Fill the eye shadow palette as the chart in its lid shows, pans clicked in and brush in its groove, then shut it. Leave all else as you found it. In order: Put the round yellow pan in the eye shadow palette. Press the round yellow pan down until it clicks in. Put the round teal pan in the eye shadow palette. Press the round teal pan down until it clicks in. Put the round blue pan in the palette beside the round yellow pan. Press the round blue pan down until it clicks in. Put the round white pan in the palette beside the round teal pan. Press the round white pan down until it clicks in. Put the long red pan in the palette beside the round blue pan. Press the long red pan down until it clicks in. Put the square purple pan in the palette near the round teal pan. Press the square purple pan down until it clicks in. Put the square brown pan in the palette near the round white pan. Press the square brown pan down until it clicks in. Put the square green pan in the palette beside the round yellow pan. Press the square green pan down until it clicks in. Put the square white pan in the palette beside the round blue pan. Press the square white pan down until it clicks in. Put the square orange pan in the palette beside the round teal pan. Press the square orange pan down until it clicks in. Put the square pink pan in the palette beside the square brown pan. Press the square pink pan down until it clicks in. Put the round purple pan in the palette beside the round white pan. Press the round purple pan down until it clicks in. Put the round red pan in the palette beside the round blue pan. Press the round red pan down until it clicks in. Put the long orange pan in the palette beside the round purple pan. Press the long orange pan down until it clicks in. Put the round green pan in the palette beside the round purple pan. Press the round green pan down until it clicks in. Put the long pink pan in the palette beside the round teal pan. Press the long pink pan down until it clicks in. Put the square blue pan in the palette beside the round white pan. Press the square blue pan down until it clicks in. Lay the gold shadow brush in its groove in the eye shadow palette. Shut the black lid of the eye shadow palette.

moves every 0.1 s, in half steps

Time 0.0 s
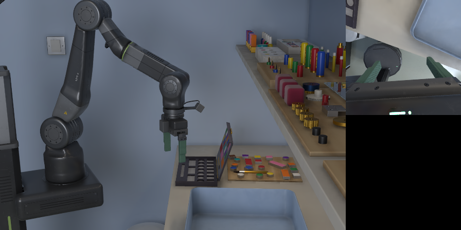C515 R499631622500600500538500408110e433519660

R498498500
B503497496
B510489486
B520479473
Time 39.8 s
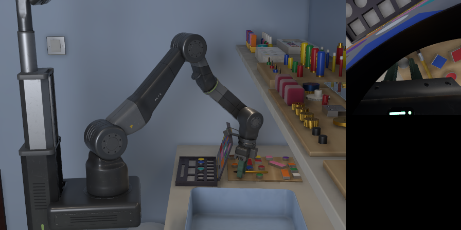C515 R564679696487599507547500588027e513550678

hold
hold
hold
R500498498
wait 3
R512480497
R523458491
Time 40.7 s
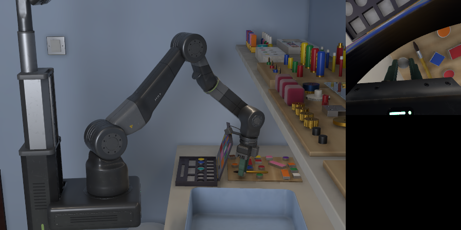C515 R566676696487599507547500589026e513550678

R519444467500506502500
R509440442503512503500
R494440428505514503500
R474446422503518503500
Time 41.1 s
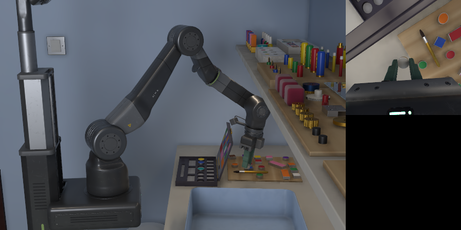C515 R567663683486598511554499584026e509543668

R454456424500520502500
R441464429502520500500
R429472438502520498500
R421476450499520496500
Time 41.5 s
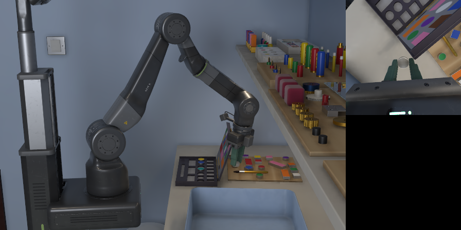C515 R553656669489598514567497574026e498531658

R417478480499520496500
R418482510500520498500
R425490542500520498500
R435500566500520498500
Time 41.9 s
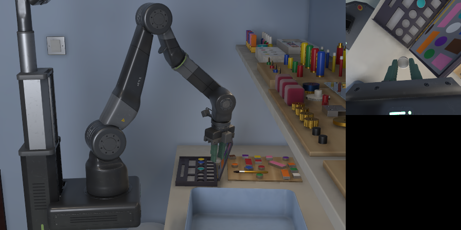C515 R536653673494599515578495563026e484523656

R449516581498518500500
R462532585498518502500
R472544584498518502500
R476550583499518504500
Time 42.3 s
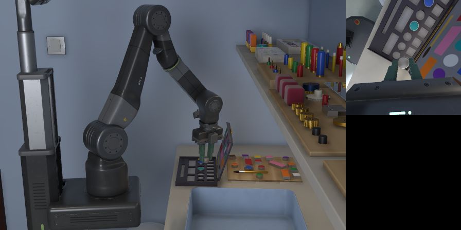C515 R528661692494599514586498551026e482525667

R479552579501516504500
R483554568500514502500
R489550543500510502500
R496540519
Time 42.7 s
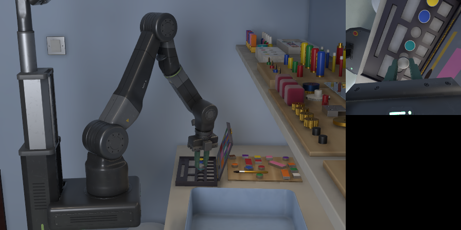C515 R525673705493599514590500543026e487532680

R499522504
hold
hold
hold
R498506498
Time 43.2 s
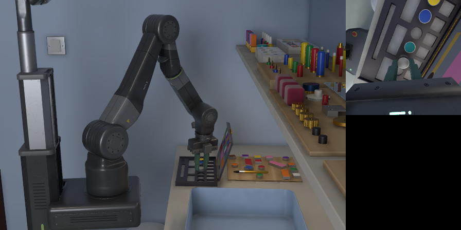C515 R525674705493599514590500543026e489534682

R498512498
R500512498
R500510498
R498510498
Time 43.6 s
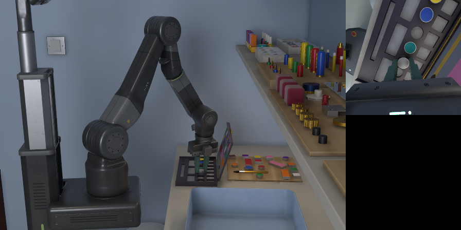C515 R525677705493599514590500543026e491536683

R498508498
R500504498
hold
hold
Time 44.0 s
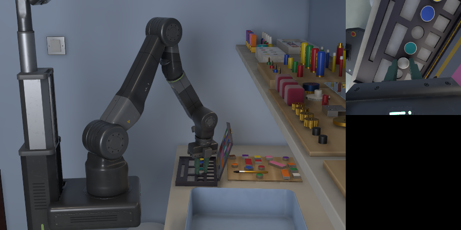C515 R525679705493599514590500543026e491536684

hold
R498498498500500500510
R498498498500500500505
hold
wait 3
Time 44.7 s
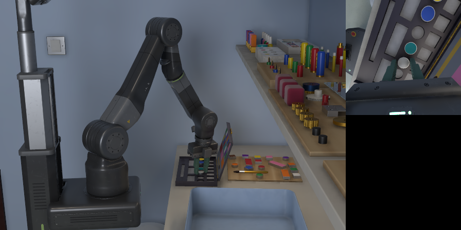C515 R525679705493599514590500543031e491536684

R500492498
R500482498
R500482498495500497500
R500490498488500494500
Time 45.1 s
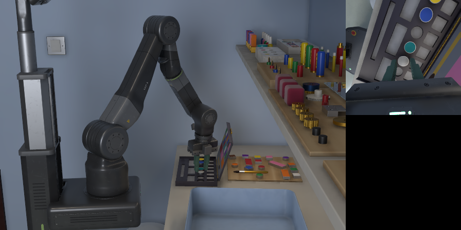C515 R526676705495599512590500543031e489535683

R498498500484500491486
R498502498481500490500
R500502498486500493500
R500500498493500497500
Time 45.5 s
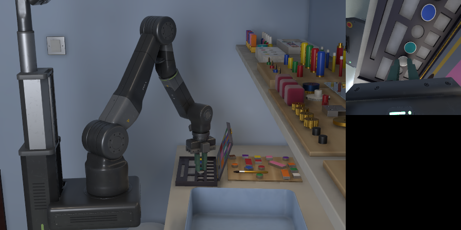C515 R526676705500600500590500543017e486535687

R500502498
R500508498
R500512498
R500514498
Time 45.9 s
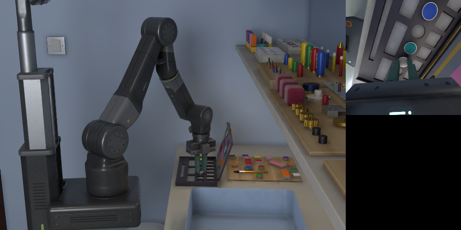C515 R526678705500600500590500543017e487536688

R498518498
R498522498
R498526498
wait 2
R498510498
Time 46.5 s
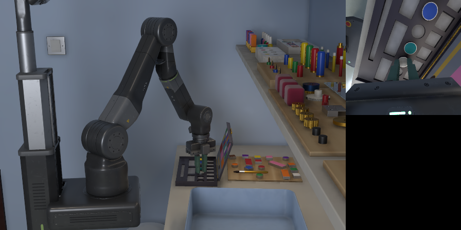C515 R526678705500600500590500543017e488537688

R500494498
R498476500
R500462508500500500520
R506460534498504500500
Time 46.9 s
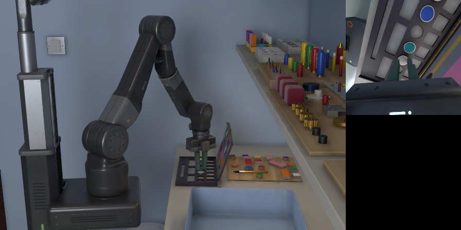C515 R526674706500600500590500543017e485534686

R512466563496508501500
R515476583496510499500
R517484593496510499500
R518488596496512501500
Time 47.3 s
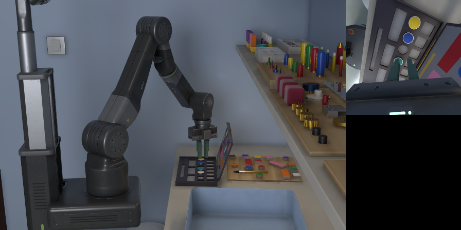C515 R529668723500600496593502537017e483537692

R518490598498512500500
R522490597498512498500
R526490595498512498500
R540492585498514500500
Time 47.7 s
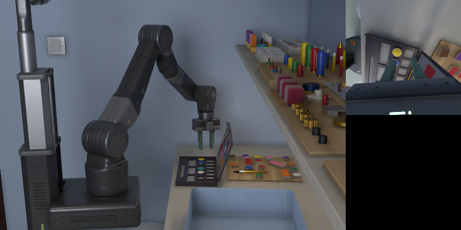C515 R534666745499600493596502528037e484545703

R555494572498514500500
R575498551498516500500
R591500531500516502500
R598504515500516502500
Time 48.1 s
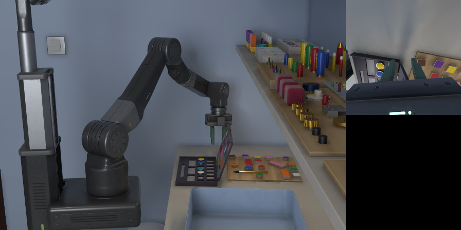C515 R550666758497600492599504516037e493558710

R599506504498516500500
R597508492498516500500
R592506479500516502500
R572502457504514499500
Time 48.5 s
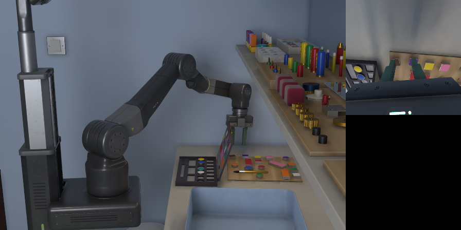C515 R572668757494599491600506504037e507573711

R550498433505512497500
R528492414507510494500
R511492403507508494500
R499496408507508494500
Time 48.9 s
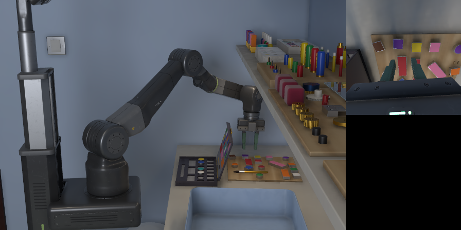C515 R580667739497600496600503496037e510565700

R496504421507508494500
R495518450505504495500
R497526478
R498520492
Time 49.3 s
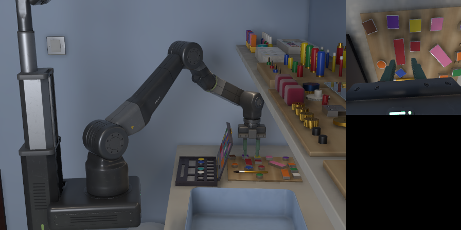C515 R579671728500600500600500492037e511559694

hold
hold
hold
R495500507
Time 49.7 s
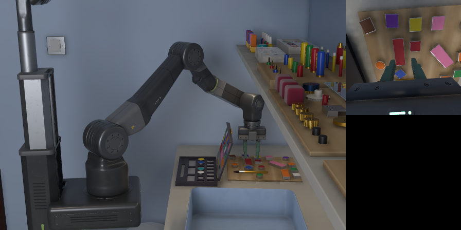C515 R579672727500600500600500492037e511559694

R491504516
R489510517
R493514514
R494516508
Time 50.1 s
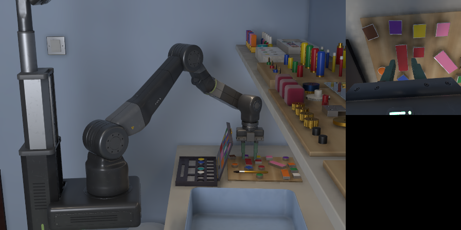C515 R578675731500600500600500492037e511561696

R492514502
R491512498
R493510497
R498508498
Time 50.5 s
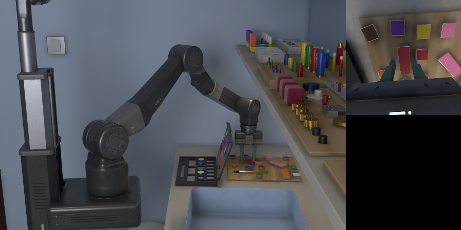C515 R576678731500600500600500492037e511562697

R500506498
hold
hold
R498498498500500500463
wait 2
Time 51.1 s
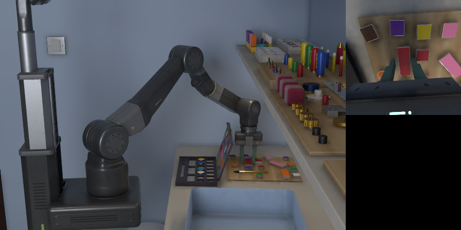C515 R577678731500600500600500492037e511563698

hold
hold
hold
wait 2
R508476500
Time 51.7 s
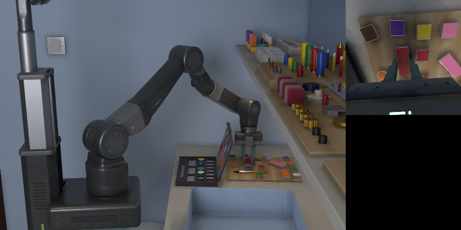C515 R577678731500600500600500492027e511563698

R515454505
R518452525498502502500
R515460548497502505500
R503474575497502505500
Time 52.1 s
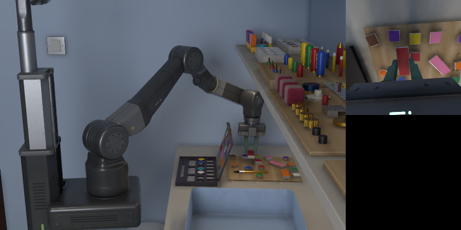C515 R580669737498600498600502491027e511565699

R489484589497502505500
R466490586497502505500
R445488574497502503500
R423486557
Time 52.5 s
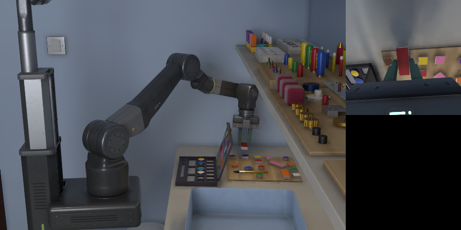C515 R574667756495600495599505490027e507571709

R409486541502500498500
R404486528
R402490518502500498500
R403494499503498497500
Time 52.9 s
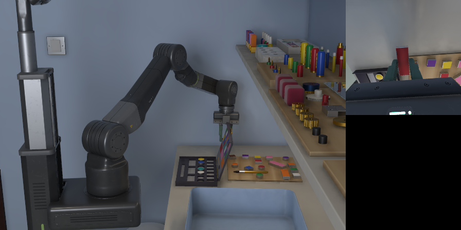C515 R553665763497600496599503490027e495561711

R406496476
R414498454502500500500
R420502438502498500500
R426506429503498497500
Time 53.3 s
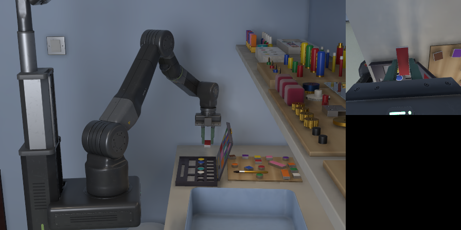C515 R534665755498600498600502491027e484547706

R430510426
R437516430502498498500
R447524440
R467532462
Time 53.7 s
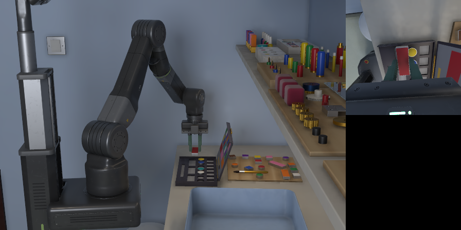C515 R520669740500600500600500492027e477539699

R486534483
R494522493
hold
R500498498
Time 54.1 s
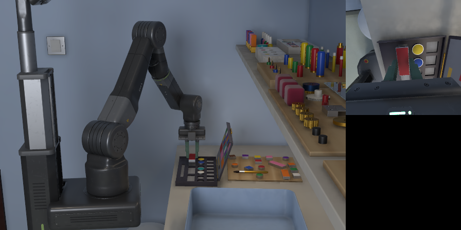C515 R518674738500600500600500492027e478540701

hold
hold
hold
R500506498
R498514498
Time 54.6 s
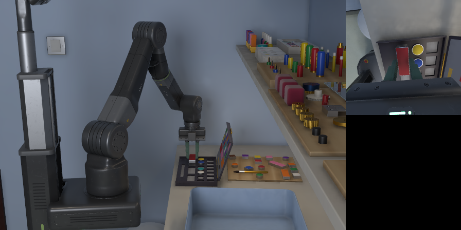C515 R518675738500600500600500492027e478541701

R498516498
R500510498
R500506498
hold
